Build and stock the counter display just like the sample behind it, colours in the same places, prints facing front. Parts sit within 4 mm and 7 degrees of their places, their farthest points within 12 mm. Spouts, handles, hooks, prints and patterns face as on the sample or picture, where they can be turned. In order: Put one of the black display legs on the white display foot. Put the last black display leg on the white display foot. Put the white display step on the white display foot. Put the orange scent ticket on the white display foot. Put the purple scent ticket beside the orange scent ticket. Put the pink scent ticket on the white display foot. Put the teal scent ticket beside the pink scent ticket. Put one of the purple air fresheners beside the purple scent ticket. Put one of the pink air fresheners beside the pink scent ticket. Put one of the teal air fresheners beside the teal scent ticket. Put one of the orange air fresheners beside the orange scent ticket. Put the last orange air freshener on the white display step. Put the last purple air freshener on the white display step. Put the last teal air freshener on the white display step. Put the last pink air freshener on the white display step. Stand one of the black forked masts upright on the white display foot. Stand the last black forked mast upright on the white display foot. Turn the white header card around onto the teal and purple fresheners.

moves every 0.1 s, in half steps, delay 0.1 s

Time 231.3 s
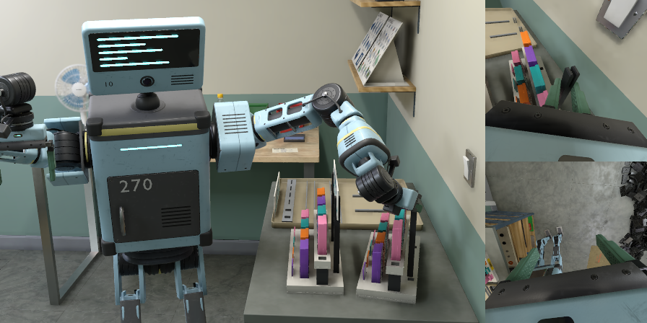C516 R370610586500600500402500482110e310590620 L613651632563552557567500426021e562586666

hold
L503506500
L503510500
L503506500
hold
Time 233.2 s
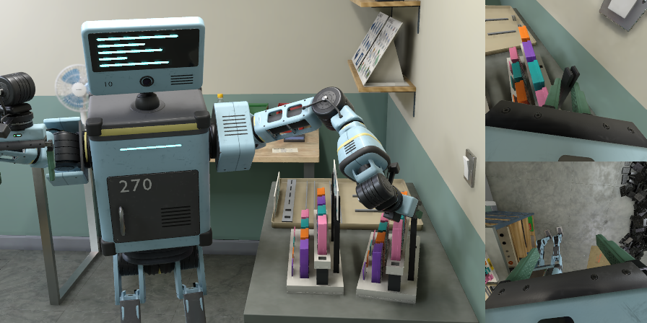C516 R370610586500600500402500482110e310590620 L613656632564551558567499426021e562589664

L502520501
L502520501
L502520501
L502520501
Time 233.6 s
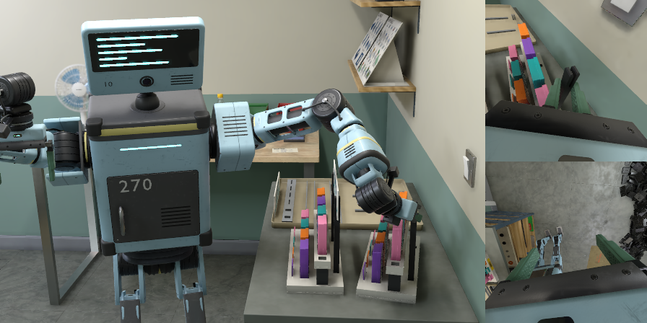C516 R370610586500600500402500482110e310590620 L613658631564551558568499426021e561590663

L502516501
L502514501499500502500
hold
hold
L502508501499500502500
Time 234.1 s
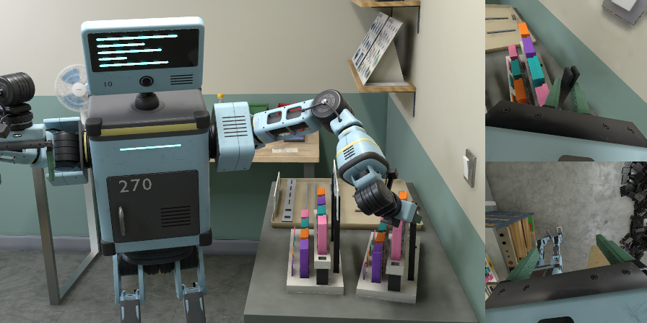C516 R370610587500600500402500482110e310590620 L613659631564550558568499426021e561590662

L502500501500500500500
hold
L503500503499500502500
hold
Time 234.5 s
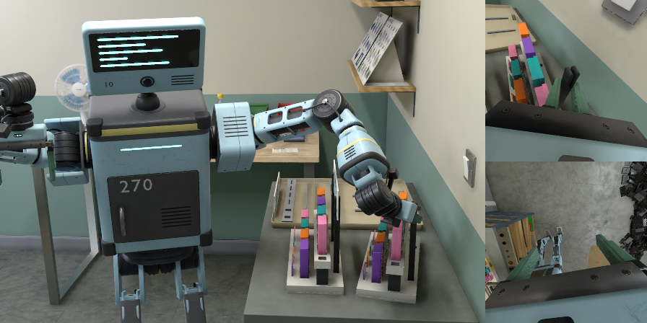C516 R370610586500600500402500482110e310590620 L613659631564550558568499426021e561590663

hold
hold
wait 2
L500500500500500500511
hold
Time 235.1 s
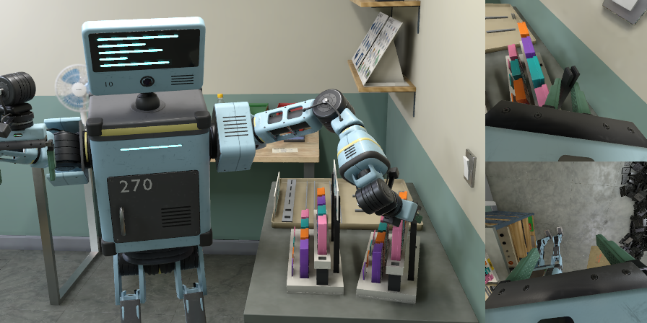C516 R370610586500600500402500482110e310590620 L613659632564551558568499426021e561590663

hold
hold
L497498497
L491492492
L480484483
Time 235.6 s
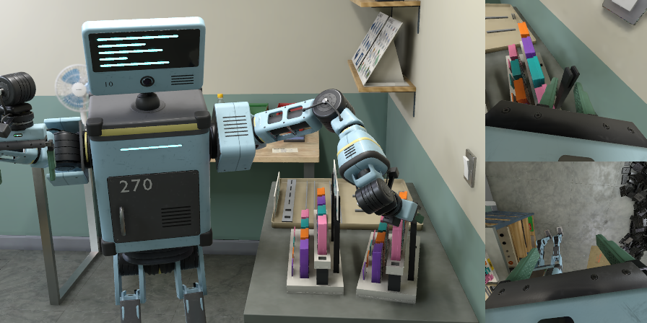C516 R370610586500600500402500482110e310590620 L613658631564551558568499426032e561590663

L469474471
L466466469
L474460478
L486454488500500500494
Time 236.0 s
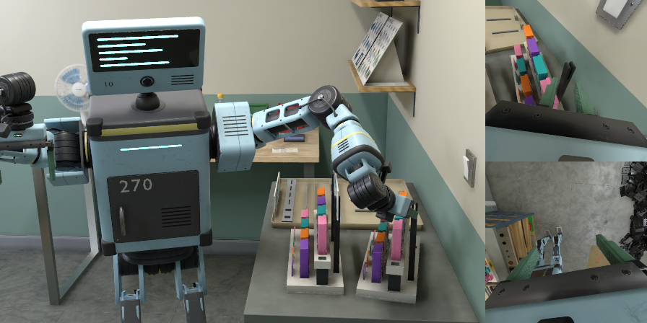C516 R370610586500600500402500482110e310590620 L607652626564551558568499426032e559587660

L497446497
L503450503502500501500
L503464503e502492513
L502480501e504498508
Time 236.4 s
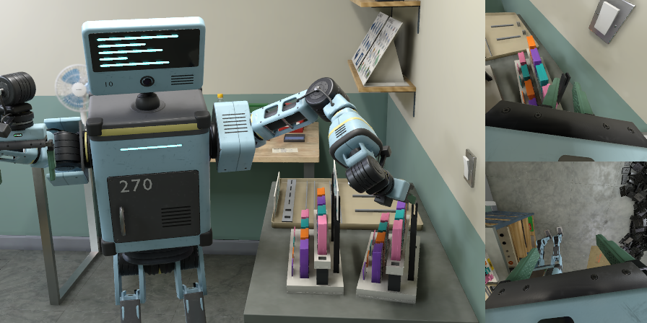C516 R370610586500600500402500482110e310590620 L606642625564551558567499426026e557581662

hold
L500496500
hold
hold
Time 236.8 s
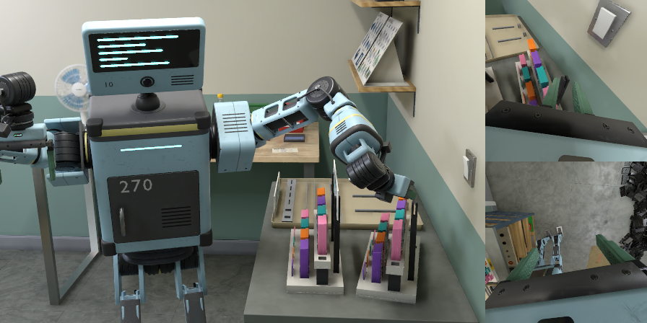C516 R370610586500600500402500482110e311590620 L606640625564551558568500426026e557581663

hold
B501500504
B504498517
B508496535
B512495550
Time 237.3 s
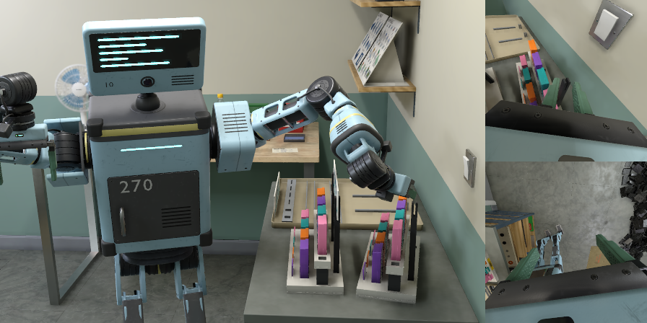C516 R372610585500600500402500480110e312590617 L607640628562551559569500428026e558581665

B515494559
B516494562
B515494559
B513495551
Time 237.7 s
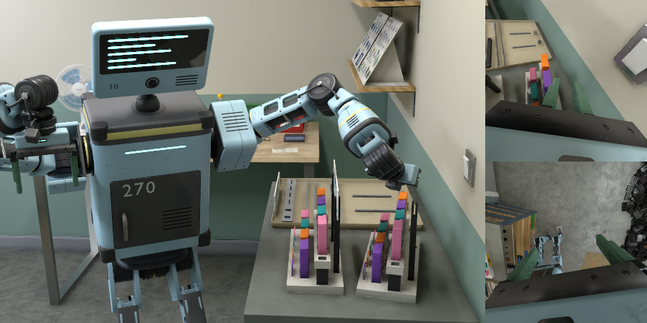C516 R390610570500600500407500464110e325590592 L614640653552551569580500440026e560581681

B509497537
B505498519
hold
hold
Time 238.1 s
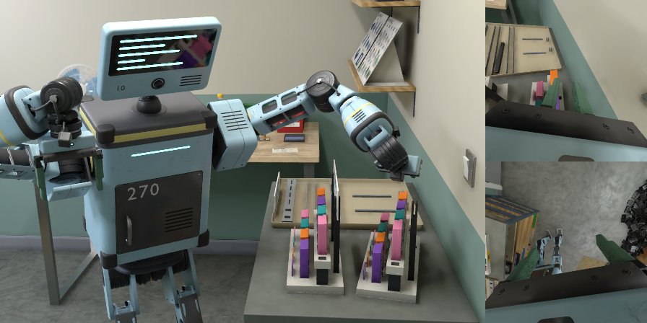C516 R405610562500600500412500453110e337590576 L617640670543551574587500450026e559581692

hold
hold
hold
L498506509496500502500
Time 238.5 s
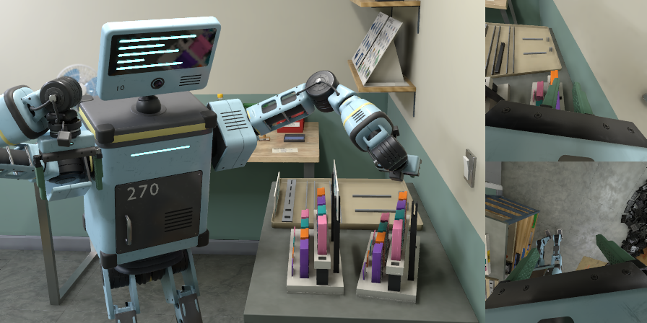C516 R404610563500600500411500454110e337590577 L617640670543551574587500450026e559581692

L492512522492498504500
L485522542485498506500
L478532560477496509500e503494586
L475538570473496511500e499500607
